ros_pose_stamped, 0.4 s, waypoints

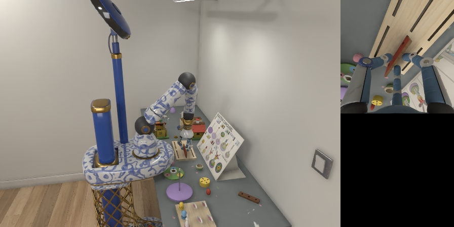R 351 190 64, -6 1 -100, 100 -7 -6, 27, tips 0 -21 147, 19 11 147, -18 11 147. Base. Camera -54 -1261 953, 19 90 -39, 98 -20 -1
pose: {position: {x: 0.3511, y: 0.1903, z: 0.0638}, orientation: {x: -0.732, y: -0.681, z: 0.019, w: 0.023}}
gripper: {position: 0.0266}
thumb: {thumb_x: 0.0000, thumb_y: -0.0212, thumb_z: 0.1467}
index: {index_x: 0.0186, index_y: 0.0109, index_z: 0.1470}
middle: {middle_x: -0.0184, middle_y: 0.0106, middle_z: 0.1468}
base: {forward: 0.0000, left: 0.0000, turn_left: 0.000}

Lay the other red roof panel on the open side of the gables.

pose: {position: {x: 0.3512, y: 0.1902, z: 0.0641}, orientation: {x: -0.732, y: -0.681, z: 0.018, w: 0.024}}
gripper: {position: 0.0096}
thumb: {thumb_x: 0.0000, thumb_y: -0.0128, thumb_z: 0.1467}
index: {index_x: 0.0105, index_y: 0.0061, index_z: 0.1470}
middle: {middle_x: -0.0103, middle_y: 0.0058, middle_z: 0.1468}
base: {forward: -0.0001, left: 0.0001, turn_left: 0.000}
